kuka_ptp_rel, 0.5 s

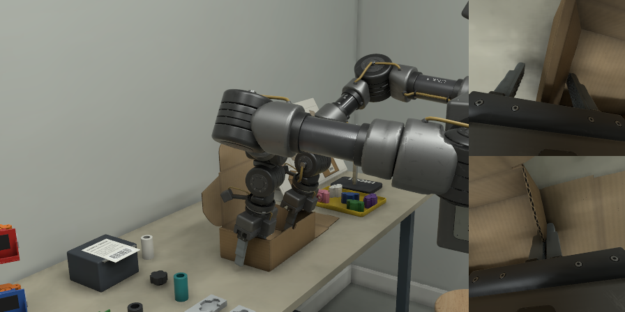R joints 101 6 -124 92 -55 -10 -5, 596 -84 20, 34 0 -94, 1 -100 0, 2. L joints 100 15 -118 96 -61 -7 -10, 578 133 29, 24 0 -97, 0 -100 0, 70. Torso joints 674. Base. Camera -123 1111 607, 58 -77 -27, -80 -60 -3

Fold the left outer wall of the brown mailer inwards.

R: GRIP(0.4)
L: PTP_REL {A1 -0.14, A2 -0.05, A3 -0.14, A4 -0.08, A5 -0.06, A6 -0.08, A7 -0.07}
L: GRIP(8.6)
